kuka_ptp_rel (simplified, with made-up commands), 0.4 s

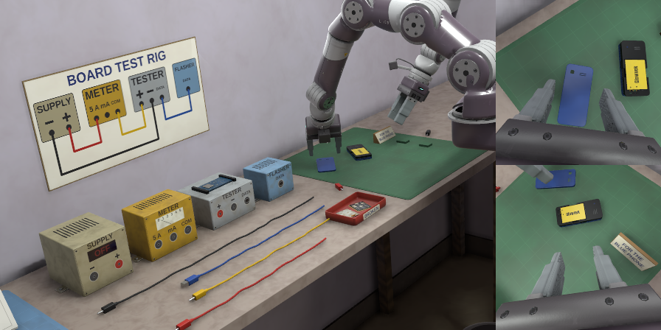R joints 10 1 67 94 -86 -28 -144, 426 -149 100, 39 41 -82, 71 -70 -1, 45. L joints -6 50 17 85 77 24 59, 562 49 53, 29 -43 -85, -83 -56 0, 69. Torso joints 719. Base. Camera -438 1610 686, 60 -72 -33, -79 -60 -12

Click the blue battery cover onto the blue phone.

L: PTP_REL {A1 -0.88, A2 3.89, A3 0.23, A4 -3.78, A5 1.31, A6 -0.46, A7 -0.57}
